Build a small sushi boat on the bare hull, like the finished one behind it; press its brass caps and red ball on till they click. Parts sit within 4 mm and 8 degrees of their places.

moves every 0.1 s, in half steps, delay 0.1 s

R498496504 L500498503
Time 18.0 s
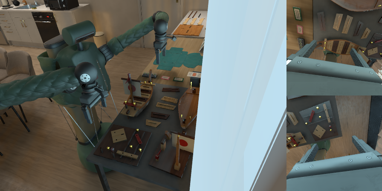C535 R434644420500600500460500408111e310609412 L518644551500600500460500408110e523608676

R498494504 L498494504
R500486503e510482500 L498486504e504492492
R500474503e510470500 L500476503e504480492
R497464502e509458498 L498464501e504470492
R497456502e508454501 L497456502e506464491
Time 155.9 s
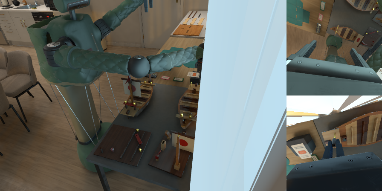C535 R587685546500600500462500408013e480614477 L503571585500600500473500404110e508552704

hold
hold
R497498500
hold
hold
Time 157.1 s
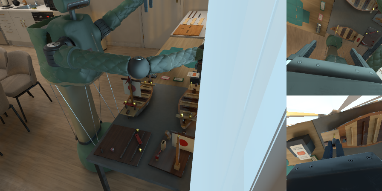C535 R587687545500600500462500408013e480616477 L503571585500600500473500404110e508552704

R496520498
R497528500
R497536500
R497540500
R497538500
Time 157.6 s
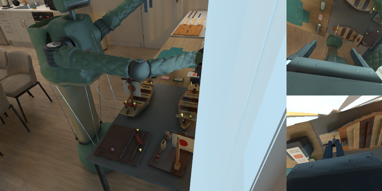C535 R587694545499600500462500408013e480620478 L503571585500600500473500404110e508552704

R497526500
R496514498
hold
hold
R497498500
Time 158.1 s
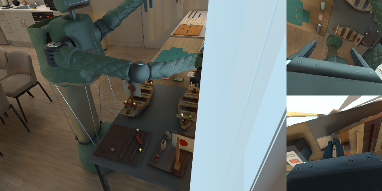C535 R587701545500600500462500408013e480623479 L503571585500600500473500404110e508552704

hold
R497498500500500500514
hold
hold
hold
R497492500
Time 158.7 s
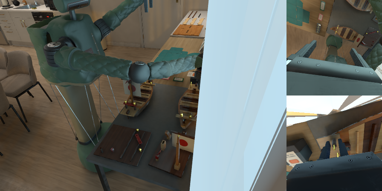C535 R587702545499600500462500408027e480623479 L503571585500600500473500404110e508552704

R497480500
R497466500500500500506e505488516
R496446498
R491434492
R474440472
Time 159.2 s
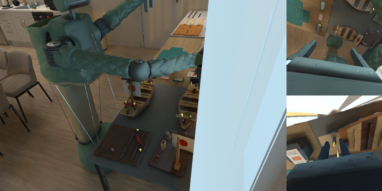C535 R587695545499600500462500408033e480619478 L503571585500600500473500404110e508552704

R456454446
R439474426
R431492419
R428500412
R427504415
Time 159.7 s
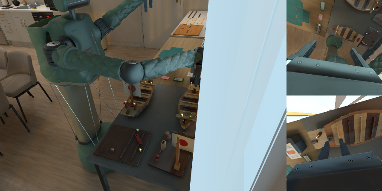C535 R575686531500600500462500408033e471613459 L503571584500600500473500404110e508552704

R427506415
R427506415
R426506413
R427508415e438504434 Le507506492
R427508415e434504437
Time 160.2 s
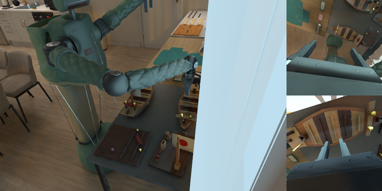C535 R556688508500600500462500408033e453613436 L503571585500600500473500404110e508552704

R427506417e431506439
R422506421e432506444
R420506425e430508448
R416506423e420506445
R417504427
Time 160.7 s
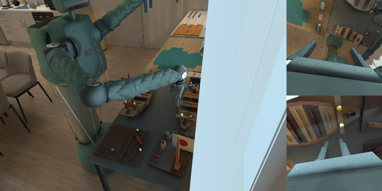C535 R536691486500600500462500408033e432613417 L503571585500600500473500404110e508553704

R412512431
R411506432
R410508435
R407508437e408500462
R404508443
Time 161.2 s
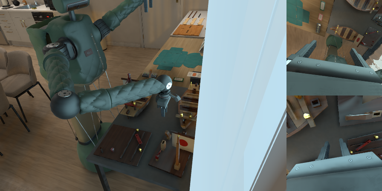C535 R513693467500600500462500408033e406613403 L503571584500600500473500404110e508553704

R403506446
R404506450
R402506454
R398508455
R398508459e400502488
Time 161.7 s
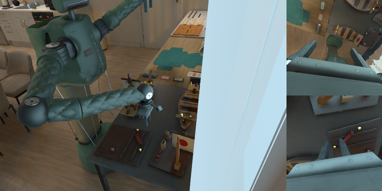C535 R487696452500600500462500408033e377613395 L503571584500600500473500404110e508553704

R398506462e398498492
R399506464500500500500e400500498
R397508463e397504503
R398504465
R395506464
